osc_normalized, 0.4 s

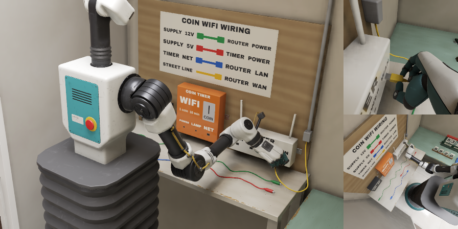R 555 -421 64, 48 -13 -87, -15 -99 6, 4, tips 18 33 106, 18 60 108, 6 44 65, -10 42 57, -22 41 52. Base. Camera -978 -921 969, 76 51 -41, 56 -83 2

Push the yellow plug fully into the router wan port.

[0.017, 0.002, 0.002, 0.000, 0.000, 0.000, 1.00, -0.002, 0.007, -0.002, 0.002, -0.010, -0.005, 0.000, 0.000, -0.007, 0.000, 0.000, 0.000, 0.000, 0.000, 0.000, 0.000, 0.000, 0.000]
